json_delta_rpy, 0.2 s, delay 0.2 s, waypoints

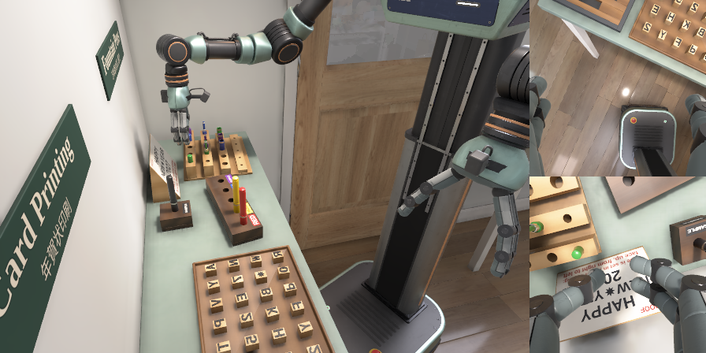R 507 -434 170, 5 7 -100, 58 81 8, 23, tips 0 -20 145, 12 19 147, -12 20 147. L 401 264 269, 37 0 -93, 0 -100 0, 126, tips 0 75 145, 12 -74 147, -12 -74 147. Base. Camera 845 398 625, -50 -66 -56, -80 60 0

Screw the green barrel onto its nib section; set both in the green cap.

{"right": {"position": {"x": 2.1, "y": 3.8, "z": 0.6}, "rotation": {"roll": -0.2, "pitch": 0.0, "yaw": -0.2}, "thumb": {"thumb_x": 0.0, "thumb_y": -0.1, "thumb_z": 0.0}, "index": {"index_x": 0.0, "index_y": -0.7, "index_z": -0.9}, "middle": {"middle_x": 0.0, "middle_y": -0.1, "middle_z": 0.0}}, "left": {"position": {"x": 2.7, "y": 3.4, "z": -1.8}, "rotation": {"roll": -0.4, "pitch": 0.2, "yaw": 0.0}}, "base": {"forward": 96.5, "left": 71.3, "turn_left": -14.2}}
